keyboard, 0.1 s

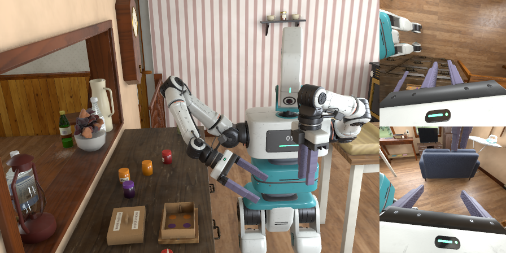R 210 629 1068, 82 48 -31, -40 9 -91, 122. L 331 540 965, 0 100 0, 25 0 -97, 32. Base. Camera 837, -2 35 94, 100 5 0

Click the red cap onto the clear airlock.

R> a26 f11 s6 i5 e3 j3 x31
